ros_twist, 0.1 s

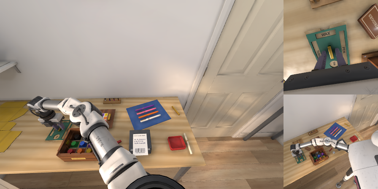R 470 656 24, 1 0 -100, 32 -95 0, 30. Base. Camera 251 25 654, 72 22 -65, 30 -96 0

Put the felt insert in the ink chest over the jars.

twist: {linear: {x: 0.000, y: 0.000, z: 0.000}, angular: {x: 0.00, y: 0.00, z: 0.00}}
gripper: {position: 0.030}
cmd_vel: {linear: {x: 0.000, y: 0.000}, angular: {z: 0.00}}
